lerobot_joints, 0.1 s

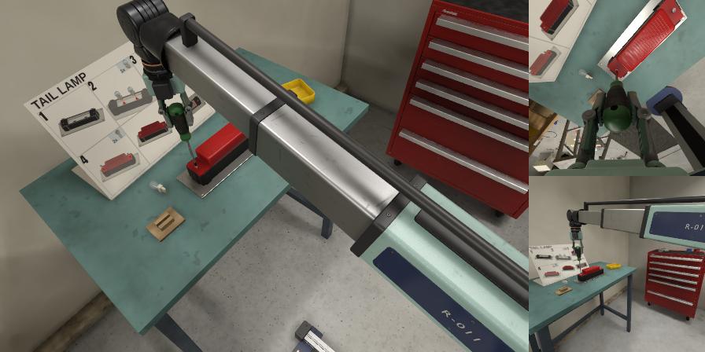R joints 3 101 182 182 0 -101 -139, 858 -44 223, 0 0 -100, -70 -71 0, 32. Torso joints 667. Base. Camera 298 238 733, 46 -43 -78, -74 -67 -7
{"j1.pos": 3.1, "j2.pos": 100.7, "j3.pos": 181.9, "j4.pos": 181.9, "j5.pos": 0.0, "j6.pos": -100.9, "j7.pos": -138.6, "grip.pos": 34, "t1.pos": 667.1, "forward.pos": 0.0, "left.pos": 0.0, "turn_left.pos": 0.0}

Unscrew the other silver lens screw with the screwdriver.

{"j1.pos": 3.2, "j2.pos": 100.8, "j3.pos": 182.0, "j4.pos": 182.0, "j5.pos": 0.1, "j6.pos": -100.9, "j7.pos": -104.6, "grip.pos": 19, "t1.pos": 667.2, "forward.pos": -0.1, "left.pos": 0.0, "turn_left.pos": 0.0}
